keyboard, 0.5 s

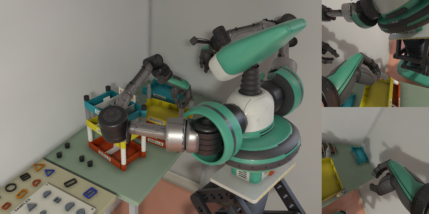R 213 630 1326, -2 100 8, -12 -8 99, 24, tips 15 27 124, 24 67 125, 6 66 125, -10 40 66, -21 39 59. L 110 729 1177, 9 100 1, -99 9 -12, 4, tips 15 -36 124, 24 -55 125, 6 -56 125, -10 -42 56, -22 -42 51. Base. Camera 978, 2 53 84, 100 -3 0

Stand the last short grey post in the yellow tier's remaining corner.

R> x1 L> a1 f5 s1 i1 x4 thumb 0 1 0
